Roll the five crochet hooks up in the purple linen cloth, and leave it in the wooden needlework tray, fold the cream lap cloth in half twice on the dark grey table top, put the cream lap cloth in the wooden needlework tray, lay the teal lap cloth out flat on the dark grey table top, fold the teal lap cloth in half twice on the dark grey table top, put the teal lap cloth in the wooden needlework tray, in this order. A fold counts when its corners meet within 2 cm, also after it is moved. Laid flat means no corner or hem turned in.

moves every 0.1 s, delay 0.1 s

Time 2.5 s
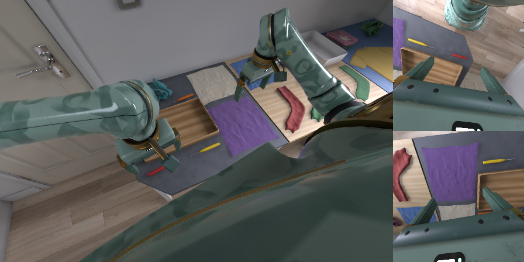C560 R551607351500600500413500451110e597583305 L475602289500600501413500450110e405545268 E469559

hold
L495499499
L486497497500501500500
L476495496500502500500
L469494495500502500500
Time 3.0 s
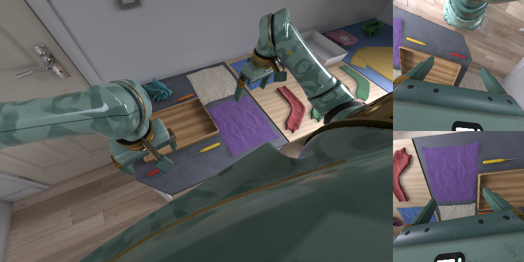C560 R551607351500600500413500451110e597583305 L471601288500600501413500451110e402544267 E469559

R500499499 L465494493499503500500e471499475
L464493492499503500500e471501472
L464494490499502500500
L465494486500502500500
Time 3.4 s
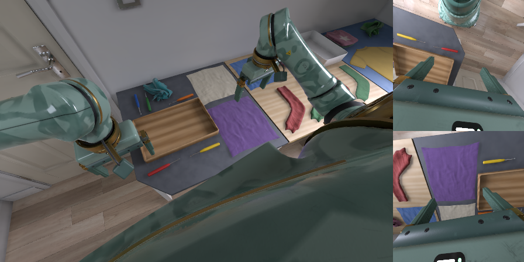C560 R551607351500600500413500451110e597583305 L456598286500600500411500454110e391544257 E469559

L466494483500502500500
L466495482500502500500
L466495481500502501500
L467495481499502501500e481499462
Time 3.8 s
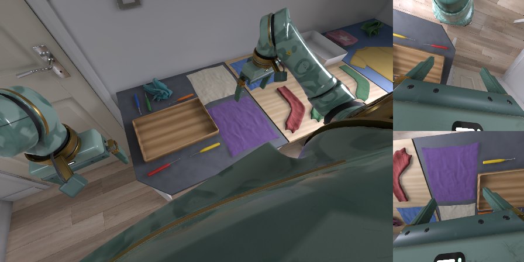C560 R551607351500600500413500451110e597583305 L440596279501600501410501457110e379542242 E469559

L467495481499502500500e485501461
L466496481500502500500
L467496481500503500500
L468495481
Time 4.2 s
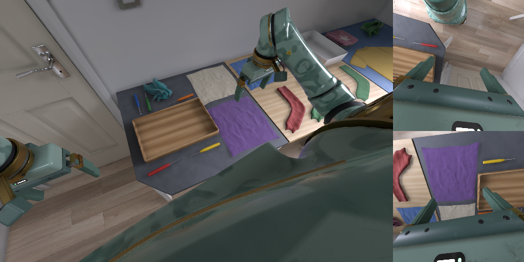C560 R551607351500600500413500451110e597583305 L425594272501600501408501460110e372542224 E469559

L467495481499502501500
L466495481500502501500
L467495481500502500500
L468495482500502500500
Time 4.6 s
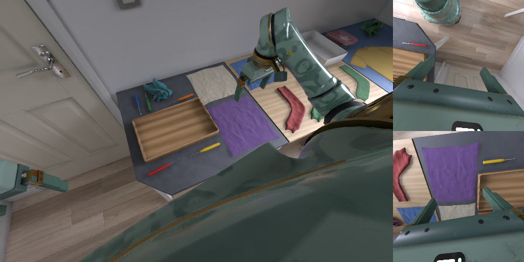C560 R551607351500600500413500451110e597583305 L411592264500600500407501463110e369540206 E469559

L472496484500502501500
L477497487
L486498492
L494499497
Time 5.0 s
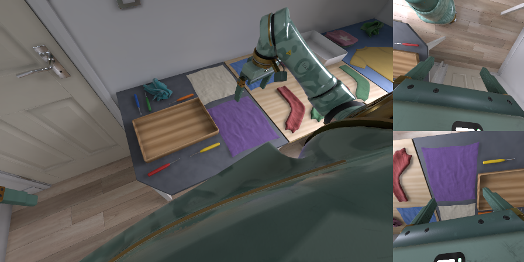C560 R551607351500600500413500451110e597583305 L399590258500600500406500465110e369538192 E469559

hold
hold
hold
hold
R500500501501497499500
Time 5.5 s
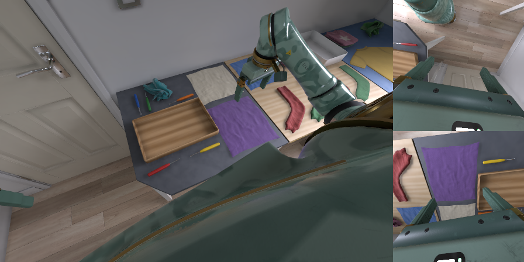C560 R551607351500600500413500451110e597583305 L398590257500600500406500465110e369538190 E469559

R501500503503493498500
R501500505505488496500
R502501507506483495500
R501501510508479493500
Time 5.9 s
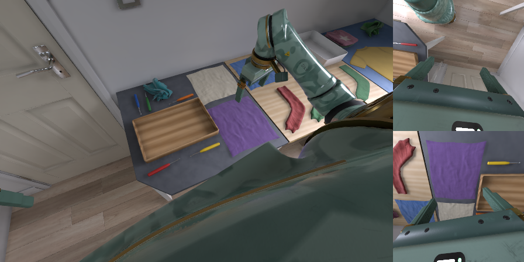C560 R551607353505600506423508437110e598582305 L398590257500600500406500465110e369538190 E469559

R501500513509474491500
R499498515510469489500
R497497517511465487500
R494495518512461485500
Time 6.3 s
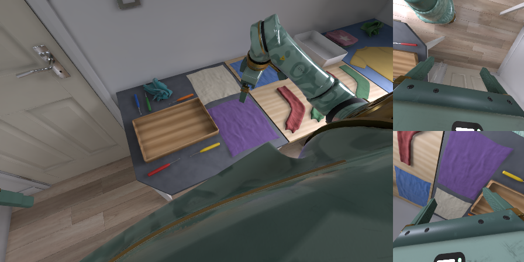C560 R551607358513597522454525415110e598581306 L398590257500600500406500465110e369538190 E469559

R490493519513457483500e504494502
R485492518514454480500
R479490518515451477500
R474488517516449475500
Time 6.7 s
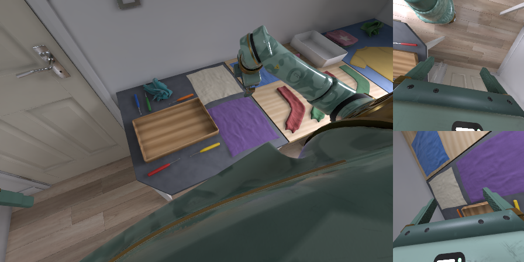C560 R546605366515586549524545414110e599579307 L398590257500600500406500465110e369538190 E469559

R467486514517448473500
R462484510520448471500
R458483507523450471500
R453483502526452472500
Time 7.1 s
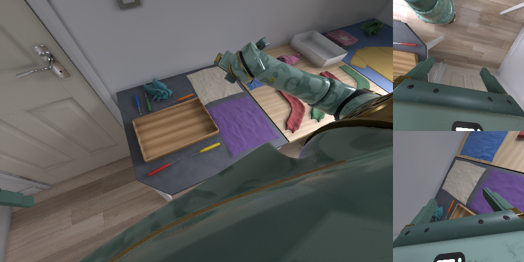C560 R532599372498566575590535472110e600576308 L398590257500600500406500465110e369538190 E469559

R451482498528455473500
R449481493531458475500
R448482486533460478500
R448485478534461479500
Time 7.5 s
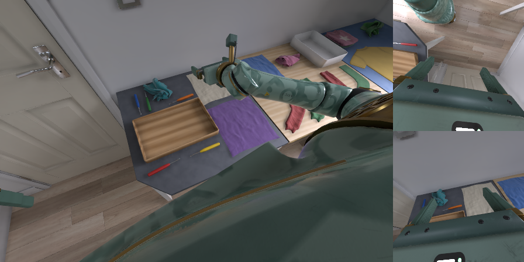C560 R510592371464538585591492542110e600576309 L398590257500600500406500465110e369538190 E469559

R449489470535463481500
R449493460536462483500
R452499450536461483500
R458504442537461484500
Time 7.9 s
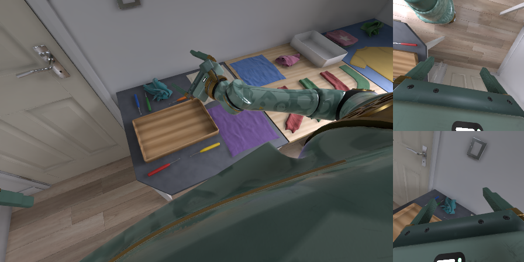C560 R488588357427513567549441564110e599577309 L398590257500600500406500465110e370538190 E469559

R464508434537461486500
R471510429535461488500
R479512427534460490500
R488514429534460491500
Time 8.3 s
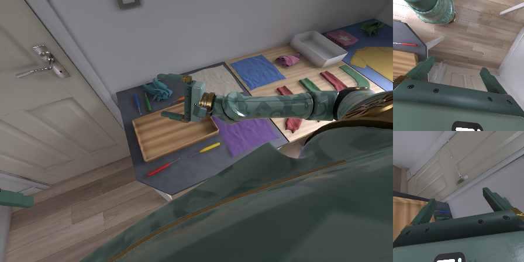C560 R473591329403507521501406535110e598576311 L398590257500600500406500465110e369538190 E469559

R498517435533461491500
R506520442532462491500
R513524451532463491500
R520526462530465490500e492497509
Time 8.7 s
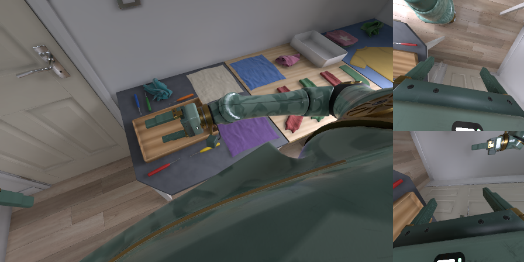C560 R474600300409525467483405474110e595574315 L398590257500600500406500465110e369538190 E469559

R525529472530467489500e493496508
R529532484529470489500e493495509
R532532495528472488500e493494509
R532531505528474487500
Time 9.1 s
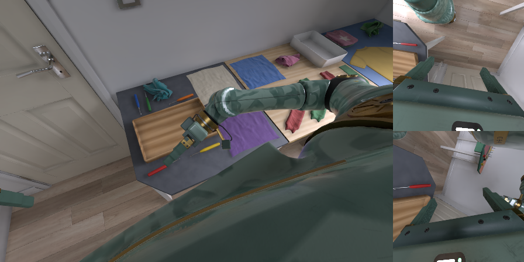C560 R486613291436557448492428431110e593573318 L398590257500600500406500465110e369538190 E469559

R532528513527475487500
R532525520526478487500
R530521525525480488500e495495506
R528516529523482488500e495497505
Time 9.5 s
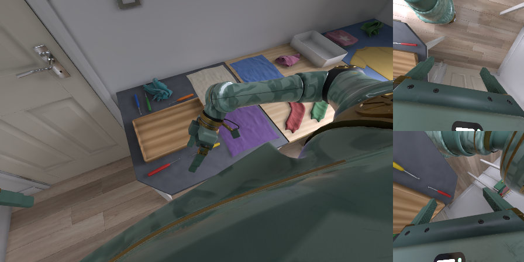C560 R498624297462582457507456411110e591570321 L398590257500600500406500465110e370538190 E469559

R524511530521485489500e495496506
R522508531520487489500e495495506
R519504530518489490500e495496505
R516501528516490491500e496496504
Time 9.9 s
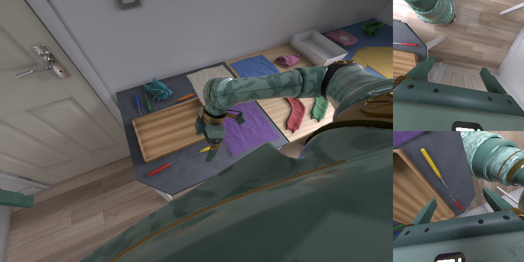C560 R509628309484596477524481405110e589568323 L398590257500600500406500465110e370538190 E469559

R513499525514492492500e496497504
R510498521512494494500
R508498517509495495500
R506498513507496496500
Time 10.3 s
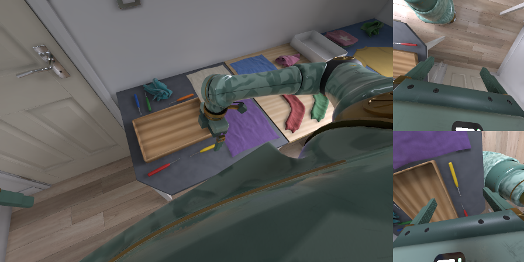C560 R515628319496600495535496406110e588566325 L398590257500600500406500465110e370538190 E469559

R504498508504498497500
R502499503502499499500
hold
hold
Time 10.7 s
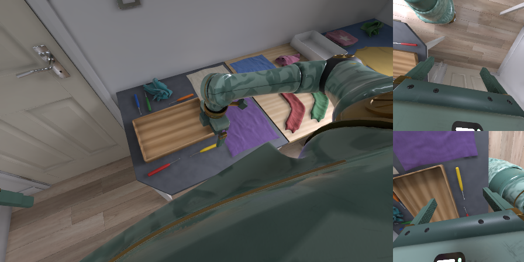C560 R516628322500600500538500407110e588566326 L398590257500600500406500465110e370538190 E469559

hold
R499507500500500500487
R499515499500500500462
R498522498
R498527498500500500475
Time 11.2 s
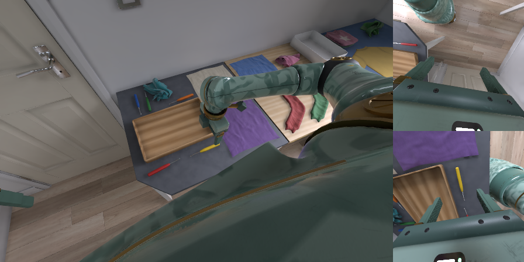C560 R516631322500600500538500407072e587567325 L398590257500600500406500465110e370538190 E469559

R498529499
R497529498501500500489
R498527498
R499525499
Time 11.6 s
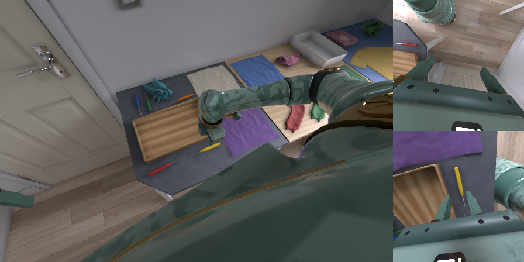C560 R514645321500600500538500407036e584575322 L398590257500600500406500465110e369538190 E469559

R500522500500500500500
R500520499
R500518500
R500517500
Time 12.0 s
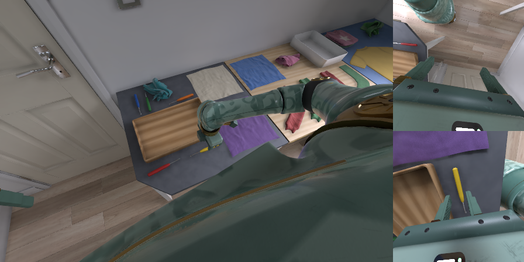C560 R514654321500600500538500407036e583578320 L398590257500600500406500465110e369538190 E469559

R500514499
R500510500
R500505500
hold
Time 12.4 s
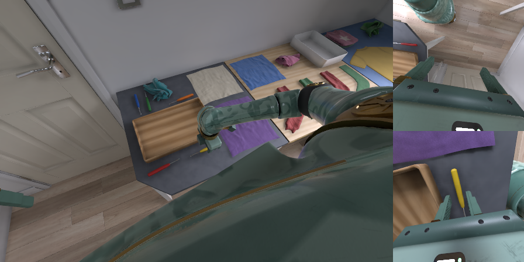C560 R514660321500600500537500407036e582581319 L398590257500600500406500465110e370538190 E469559

hold
hold
R501501500
hold
R500502499
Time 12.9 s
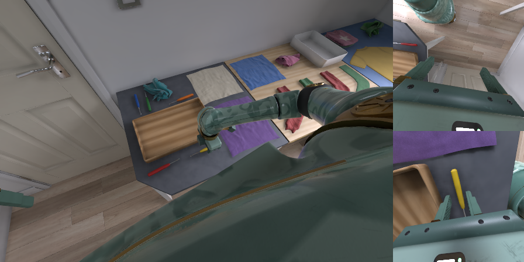C560 R514661321500600500538500407036e582581319 L398590257500600500406500465110e370538190 E469559

R500502499
R500503499
R500503500
R500502500
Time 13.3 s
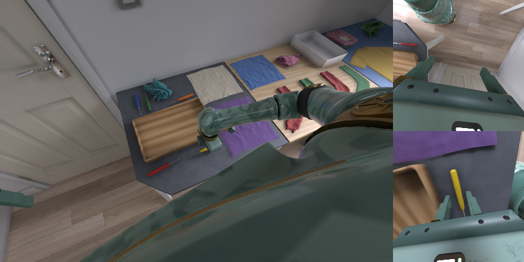C560 R514662321500600500538500407036e582581319 L398590257500600500406500465110e370538190 E469559

R500502500
R500503500
R500503499
R500500500
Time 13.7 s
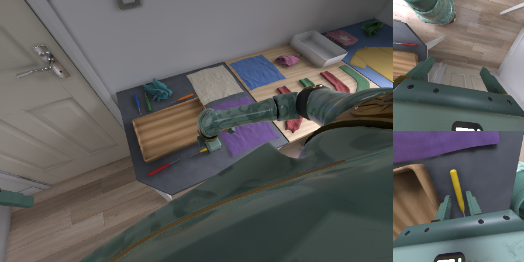C560 R514663321500600500538500407036e581582318 L398590257500600500406500465110e369538190 E469559

hold
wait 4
R500500500500500500472
R500499500
R500498500
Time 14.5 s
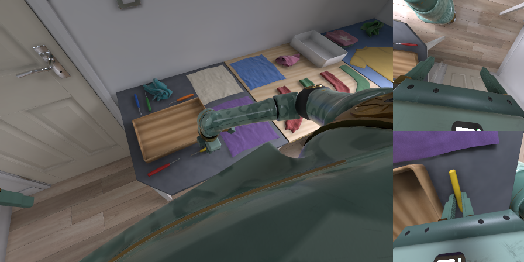C560 R514663321500600500538500407013e581582318 L398590257500600500406500465110e369538190 E469559

hold
hold
R500499500500500500495
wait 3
R501494500
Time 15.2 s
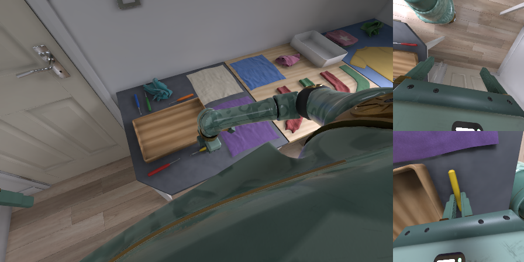C560 R514662321500600500538500407012e581582318 L398590257500600500406500465110e370538190 E469559

R501487500
R501481500
R502478500
R504478503
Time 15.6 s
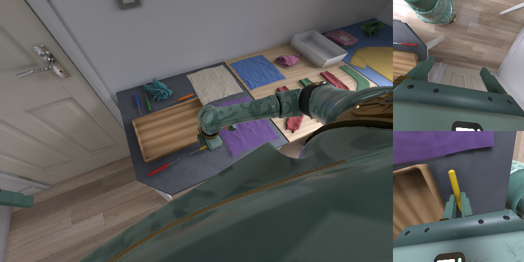C560 R514657321500600500538500407012e583580319 L398590257500600500406500465110e370538190 E469559

R507480508500499501500
R514486516
R519492523
R522496527
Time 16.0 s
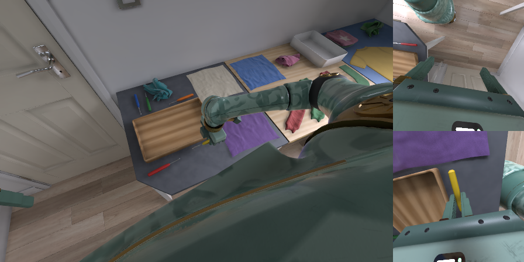C560 R519649326499600500538501408012e589572321 L398590257500600500406500465110e370538190 E469559

R523498528
R524498529500501499500
R524498529
R523498529500500500500
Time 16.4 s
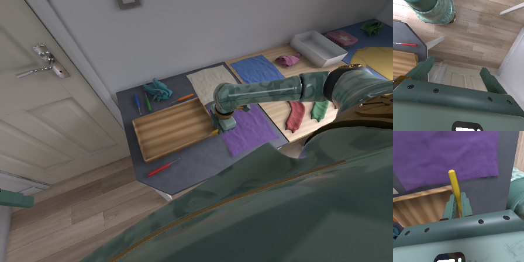C560 R528648336500600500538500407012e594568320 L398590257500600500406500465110e369538190 E469559

R524498528
R524498529
R524498529
R524498529
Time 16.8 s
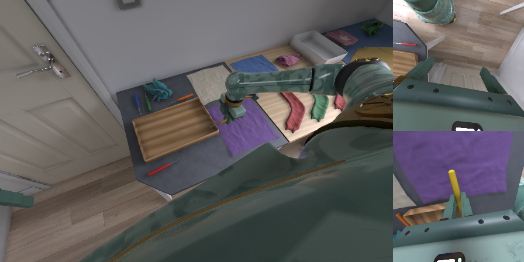C560 R539648350499600500538500407012e598563320 L398590257500600500406500465110e369538190 E469559

R524498528
R521500525
R518503521
R512508514
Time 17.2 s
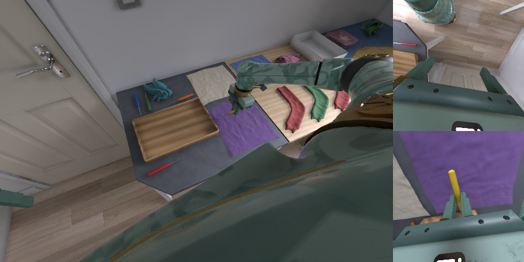C560 R548647361499600500538500407012e599561320 L398590257500600500406500465110e369538190 E469559

R507513508
R505517503
R504518501
R503517501
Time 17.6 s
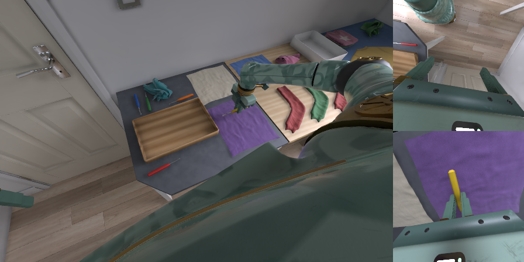C560 R552653365499600500538500407012e597564320 L398590257500600500406500465110e370538190 E469559

R501516501
R501514500
R501511499
R502505500
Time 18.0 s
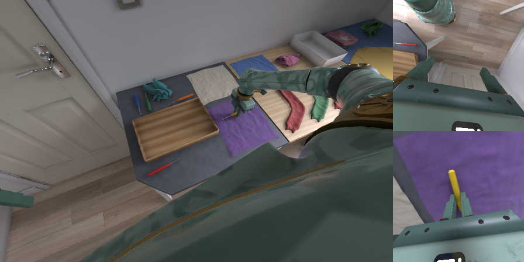C560 R553660365499600500538501407012e595568320 L398590257500600500406500465110e369538190 E469559

R501501500
hold
hold
R499500500499500500514
R500501500
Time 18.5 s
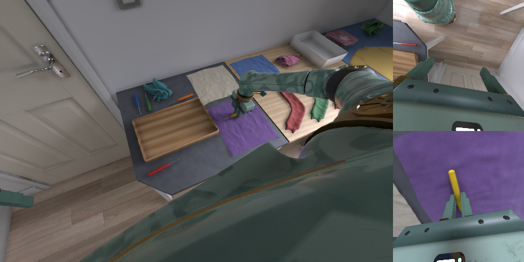C560 R553661365499600501538501407012e595568319 L398590257500600500406500465110e369538190 E469559

hold
hold
hold
hold
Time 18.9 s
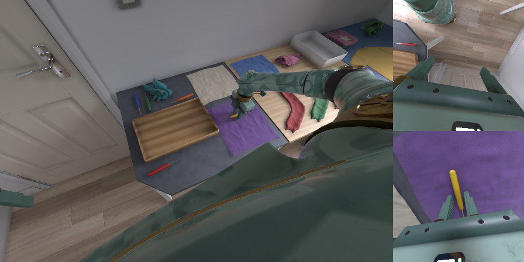C560 R553662366499600500538500407026e594569320 L398590257500600500406500465110e369538190 E469559

hold
R500492500
R499484499
R498478498501500499500
R496475497
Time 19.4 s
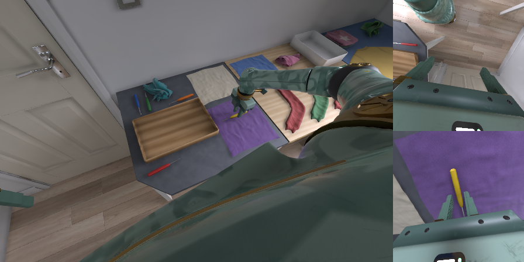C560 R553657365500600500538500407026e595567320 L398590257500600500406500465110e369538190 E469559

R489478492
R481483485
R474489479
R468493475500499500503
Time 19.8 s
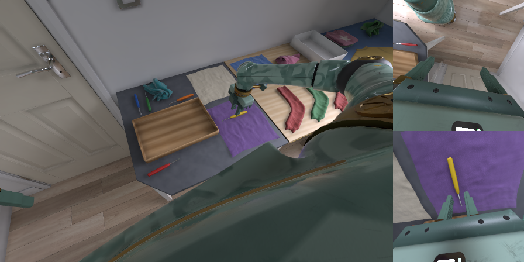C560 R547649361500600501538500407026e598563320 L398590257500600500406500465110e369538190 E469559

R464495473
R463496472500499500500
R464497472500498500500
R464497471
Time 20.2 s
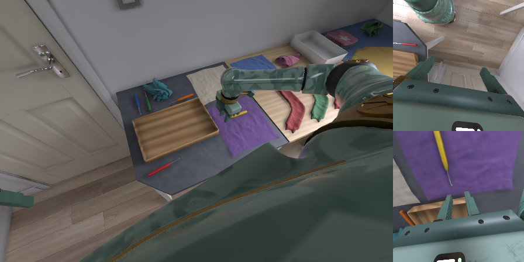C560 R532647349501600501539501408029e594566321 L398590257500600500406500465110e369538190 E469559

R464496471499499501500
R463496471499499501503
R464496472500499500500
R465496472500499500500
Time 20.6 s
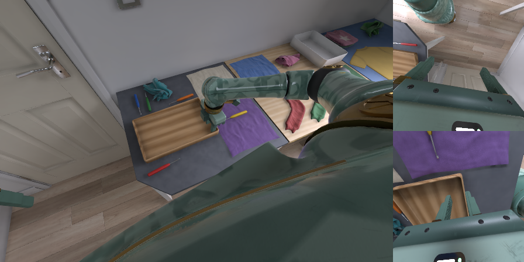C560 R516645338500600500541500409032e585571324 L398590257500600500406500465110e369538190 E469559

R464495472500498500500
R464496472
R463496471
R464496471500499501503
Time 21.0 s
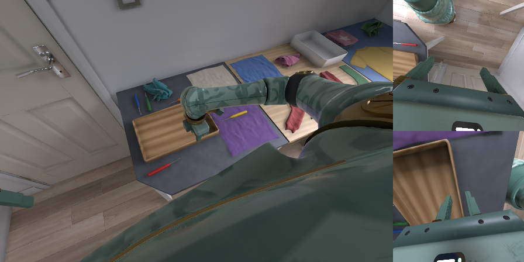C560 R500644326501600501543500410032e573577326 L398590257500600500406500465110e369538190 E469559

R464496472500498501500
R464496472
R465496472500499500500
R466497472
